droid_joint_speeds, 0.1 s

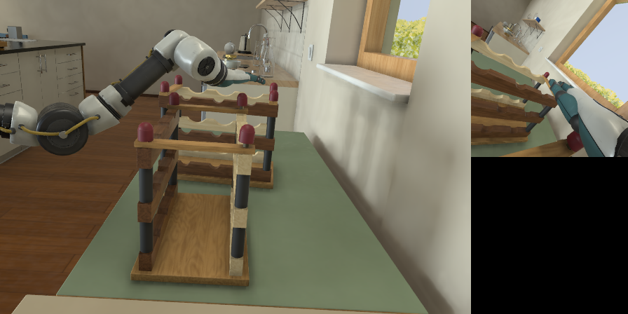R joints 83 5 60 31 -72 -24, 809 -189 264, 41 20 -89, 79 41 46, 30, tips 56 103 75, 27 144 97, 4 153 102, -18 145 98, -40 122 85. Torso joints 180. Base. Camera 306 -1039 455, 50 81 -32, 86 -50 7

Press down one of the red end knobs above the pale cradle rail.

[0.27, 0.10, -0.65, 0.31, 0.24, -0.41, 0.69, 0.000, 0.000, 0.000, 0.000, 0.000, 0.000, 0.000, 0.000, 0.000, 0.000, 0.000, 0.000, 0.000, 0.000, 0.000, 0.000, 0.000, 0.000, 0.00]
